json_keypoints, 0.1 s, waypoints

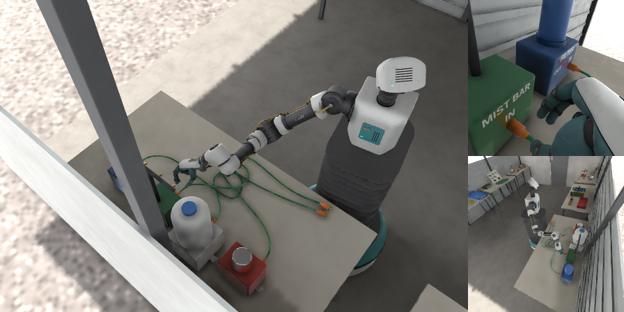R 545 -623 98, 48 -8 -87, 8 -99 14, 28, tips 15 26 124, 24 68 125, 7 69 125, -10 41 63, -21 39 58. Base. Camera 1235 60 1608, -50 -30 -81, -50 87 -2
{"arm": {"points": [487.0, -612.9, 202.8, 543.0, -599.3, 95.0, 546.9, -646.4, 101.6], "thumb": [15.4, 25.8, 123.7], "index": [23.9, 68.4, 125.1], "middle": [6.7, 68.7, 125.0], "ring": [-10.3, 41.1, 63.4], "little": [-21.2, 38.7, 57.7]}, "base": [0.0, 0.0, 0.000]}

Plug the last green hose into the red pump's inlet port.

{"arm": {"points": [481.0, -617.9, 211.8, 535.3, -598.2, 103.8, 544.1, -644.9, 110.4], "thumb": [15.2, 25.7, 123.8], "index": [23.9, 68.2, 125.0], "middle": [6.9, 68.2, 125.4], "ring": [-10.3, 41.1, 65.4], "little": [-20.7, 39.2, 59.7]}, "base": [-0.1, 0.1, 0.000]}
